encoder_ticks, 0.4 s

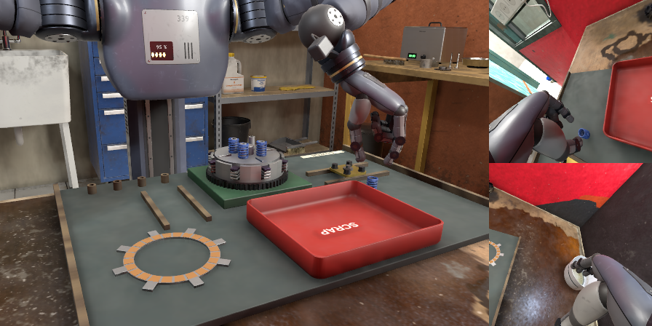R joints 107 70 -69 118 -103 106 -117, 461 -345 297, 0 0 -100, 92 -39 0, 96, tips 15 -12 123, 21 106 124, 4 106 125, -13 107 122, -28 104 102. L joints 111 37 -120 109 67 -85 120, 553 221 73, 0 0 -100, -69 -72 0, 15, tips 15 -26 125, 15 -68 126, 6 -43 73, -10 -41 63, -21 -39 59. Torso joints 529. Camera 1061 -232 268, -87 38 -31, 40 92 2
3268,2845,1262,3388,878,3256,718,96,15,-12,123,21,106,124,4,106,125,-13,107,122,-28,104,102,3309,2472,679,3285,2806,1080,3408,15,15,-26,125,15,-68,126,6,-43,73,-10,-41,63,-21,-39,59,529

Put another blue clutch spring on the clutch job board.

3266,2846,1261,3391,877,3253,719,96,15,-12,123,21,106,124,4,106,125,-13,107,122,-28,104,102,3364,2519,709,3425,2765,1236,3139,15,15,-26,125,16,-69,126,6,-43,74,-10,-41,65,-21,-40,59,530
